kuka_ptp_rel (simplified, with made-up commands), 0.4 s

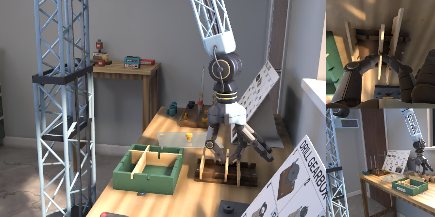R joints 47 80 11 82 -27 16 -21, 608 -432 59, 7 0 -100, 100 2 7, 3, tips 0 -14 176, 30 124 157, 0 12 179, -30 122 159. Torso joints 912. Camera 607 -1576 516, -17 95 -26, 98 18 2

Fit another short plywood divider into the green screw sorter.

PTP_REL {A1 0.02, A2 -1.02, A3 0.01, A4 0.99, A5 0.09, A6 0.02, A7 0.08}
GRIP(0.0)
SET_thumb({thumb_x 0.0, thumb_y 18.8, thumb_z -10.6})
SET_index({index_x 0.0, index_y -9.5, index_z 7.3})
SET_middle({middle_x 0.0, middle_y -30.1, middle_z -17.5})
SET_ring({ring_x 0.0, ring_y -10.8, ring_z 8.8})
